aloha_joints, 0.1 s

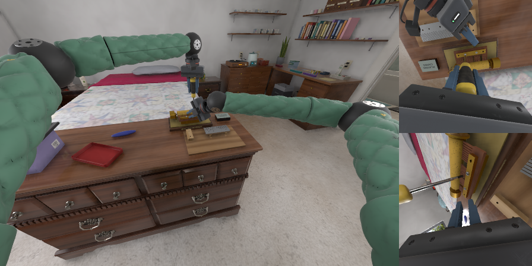R joints 90 45 -90 116 56 -44 -47, 804 -22 113, 60 56 -58, -42 -40 -82, 14. L joints 109 17 -97 76 108 -93 -136, 864 -46 226, 0 0 -100, 25 97 0, 29. Torso joints 449. Base. Head -6 35. Camera 144 -10 461, 81 -8 -58, -10 -100 0
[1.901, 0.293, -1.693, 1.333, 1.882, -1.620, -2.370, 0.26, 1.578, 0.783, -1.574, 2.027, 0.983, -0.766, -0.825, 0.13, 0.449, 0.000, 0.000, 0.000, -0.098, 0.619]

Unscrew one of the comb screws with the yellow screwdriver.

[1.904, 0.294, -1.697, 1.334, 1.887, -1.615, -2.381, 0.00, 1.578, 0.783, -1.574, 2.027, 0.983, -0.766, -0.825, 0.13, 0.449, 0.000, 0.000, 0.000, -0.097, 0.619]
